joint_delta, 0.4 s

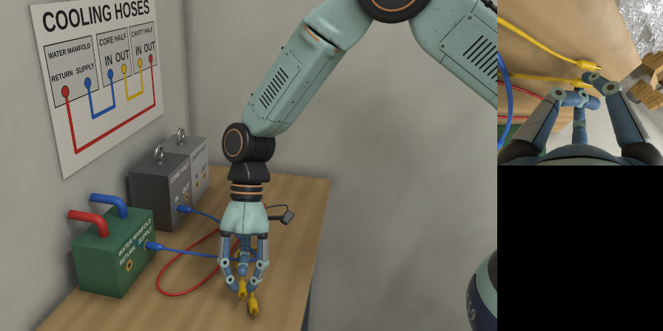R joints 13 40 101 36 44 -133, 479 -15 49, 0 39 -92, -3 92 39, 18, tips 0 23 116, 14 4 151, -13 5 151. Torso joints 280. Base. Camera 401 604 565, 10 -90 -41, -99 -11 0

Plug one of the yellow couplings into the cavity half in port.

R611461580539481456485i491500497m511496496 B500500500
